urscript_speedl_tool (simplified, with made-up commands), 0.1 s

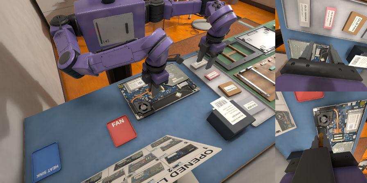R 45 449 358, 0 100 0, -50 0 87, 16. L 304 469 540, 0 100 0, 46 0 -89, 50. Base. Camera 1390, -3 78 62, 100 4 0

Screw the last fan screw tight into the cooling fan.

right: speedl(in_tool([0.000, -0.001, 0.013, 0.00, 0.00, 0.00]), a=5)
right: rq_move(254)
left: speedl(in_tool([0.000, 0.000, 0.000, 0.00, 0.00, 0.00]), a=5)
left: rq_move(119)
set_base([0.000, 0.000, 0.00])
